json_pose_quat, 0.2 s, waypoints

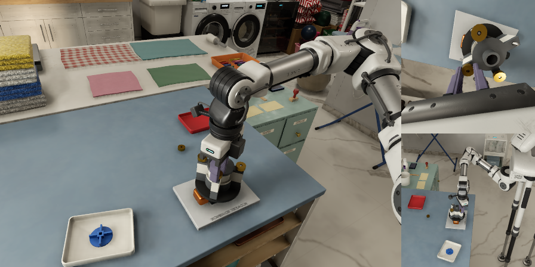R 547 215 143, 0 0 -100, 51 -86 0, 23. Base. Camera 189 476 582, 70 -40 -60, -45 -89 7
{"arm": {"position": [0.547, 0.215, 0.143], "rotation": [0.002, -0.965, -0.264, 0.001], "gripper": 0.023}, "base": [0.000, 0.000, 0.000]}

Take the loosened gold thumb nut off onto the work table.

{"arm": {"position": [0.547, 0.214, 0.144], "rotation": [0.002, -0.951, -0.308, 0.001], "gripper": 0.000}}
